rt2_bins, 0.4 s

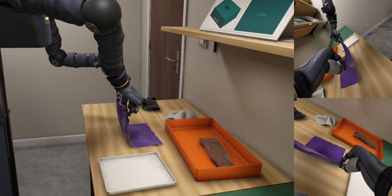R 417 -126 143, -18 26 -95, 98 4 -18, 0, tips 16 40 125, 17 52 126, 6 45 63, -10 43 56, -22 42 51. L 408 102 142, 2 -34 -94, -6 94 -34, 0, tips 14 -40 125, 18 -53 126, 6 -45 63, -10 -43 56, -22 -42 51. Base. Camera 265 -1173 520, 20 94 -28, 98 -20 2

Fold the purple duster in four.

0 139 128 125 126 130 128 255 128 128 128 128 128 128 128 128 128 128 128 128 128 128 128 137 127 125 130 128 125 254 128 128 128 128 128 128 128 128 128 128 128 128 128 128 128 128 128 128
